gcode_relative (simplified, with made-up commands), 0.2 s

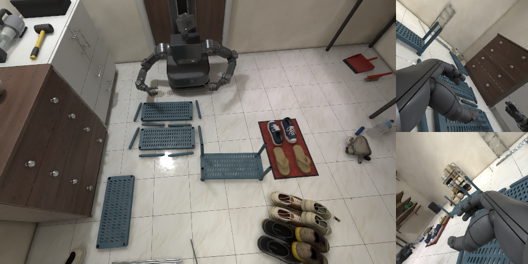R 379 -304 281, 2 100 0, 100 -2 0, 38, tips 13 14 104, 20 65 106, 5 64 105, -8 33 56, -18 33 50. L 376 184 280, -9 -100 -1, -100 9 0, 56, tips 12 -5 105, 20 -73 106, 6 -73 105, -9 -34 56, -18 -33 50. Base. Camera 1570 16 1559, -49 1 -87, 8 100 -3

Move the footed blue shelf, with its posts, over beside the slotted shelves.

T2 G91 G1 X0.1 Y0.2 Z-0.3 A0.0 B0.0 C0.0 S55.3
M100 (base) 19.5 59.8 1.1
